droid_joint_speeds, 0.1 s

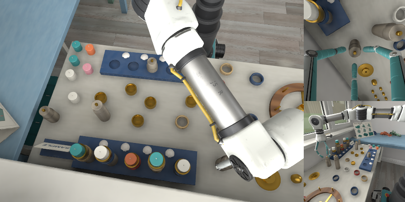R joints 102 0 -109 41 -72 81 98, 699 77 126, 1 1 -100, -51 86 0, 52, tips 0 -32 200, 28 17 199, -28 16 200. Torso joints 261. Base. Camera 812 -128 779, -38 -8 -92, -14 99 -3

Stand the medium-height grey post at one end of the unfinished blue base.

[-0.11, -0.02, -0.03, -0.04, -0.04, -0.10, -0.01, 0.75, 0.000, 0.020, 0.000, -0.020, -0.010, 0.000, 0.020, -0.010, 0.000, 0.000, 0.000, 0.000, 0.00]
